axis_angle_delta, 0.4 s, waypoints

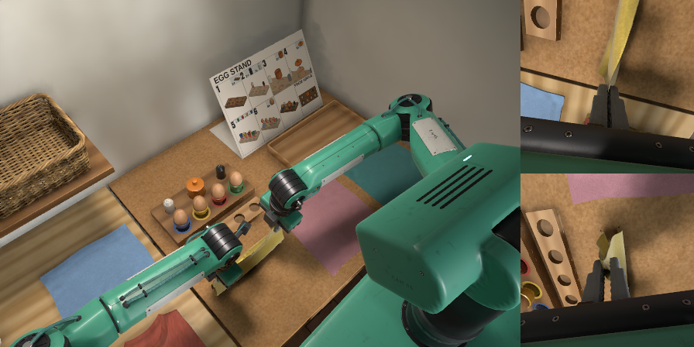R 467 -164 115, 15 0 -99, -99 0 -15, 9. L 463 43 112, 14 0 -99, -99 0 -14, 2. Base. Camera 90 266 1070, 44 -43 -79, -69 -72 1

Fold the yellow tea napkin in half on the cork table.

right position: -3.1 0.0 -2.7; rotation: 0.01 -1.00 0.00 6.4; gripper: 0.5
left position: -3.2 0.0 -2.7; rotation: 0.02 -1.00 0.01 6.3; gripper: 0.1
base: 0.0 0.0 0.0
